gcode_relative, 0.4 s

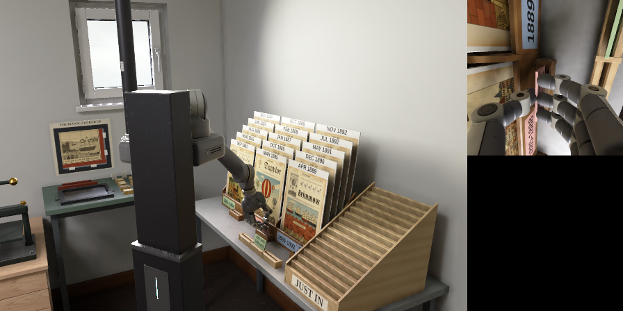R 478 -62 67, 27 -17 -95, -81 49 -32, 0, tips 0 -23 175, 30 -3 168, 0 -3 168, -30 -3 169. Base. Camera -1078 -909 820, 82 52 -23, 53 -85 -3

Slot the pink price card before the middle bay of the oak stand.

G91 G1 X-0.2 Y0.1 Z-0.5 A0.0 B0.0 C0.0 S6.7
M100 (thumb) 0.0 -41.3 12.2
M100 (index) 0.0 20.4 14.2
M100 (middle) 0.0 20.5 14.2
M100 (ring) 0.0 20.5 14.3
